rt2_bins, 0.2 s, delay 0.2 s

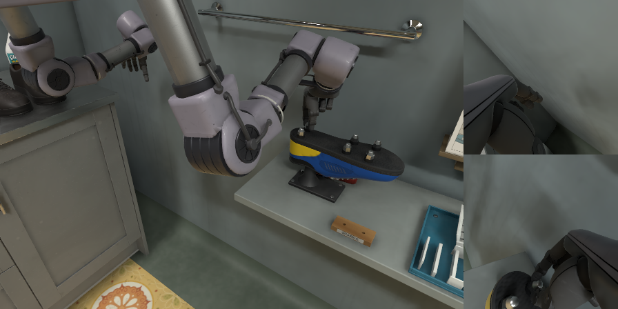R 471 -297 949, 0 0 -100, 84 54 0, 2, tips 11 34 124, 21 56 125, 5 45 63, -12 43 56, -28 40 50. L 474 383 953, 10 3 -99, -43 -90 -7, 96, tips 15 12 123, 26 -105 124, 5 -106 125, -16 -106 122, -40 -102 103. Base. Camera -222 -573 1320, 66 51 -54, 61 -80 -1

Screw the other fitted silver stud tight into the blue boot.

0 128 128 128 127 127 137 245 128 126 128 128 129 127 128 128 128 128 128 128 128 128 128 128 128 128 128 128 128 0 128 128 128 128 128 128 128 128 128 128 128 128 128 128 128 128 128 128
